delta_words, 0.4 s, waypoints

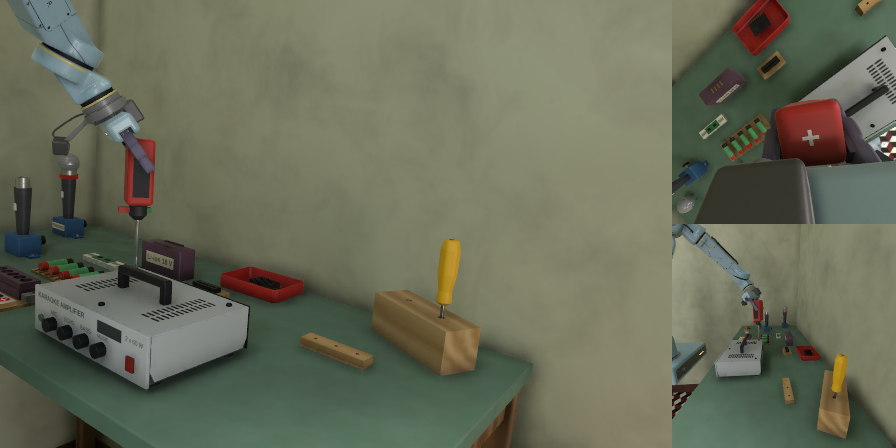R -319 92 923, 52 81 28, 47 0 -88, 41. Base. Camera 352, 2 18 98, 100 -10 0

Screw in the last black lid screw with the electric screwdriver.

R right 1 down 9 away 1 tipleft 1 close 9 B500500500
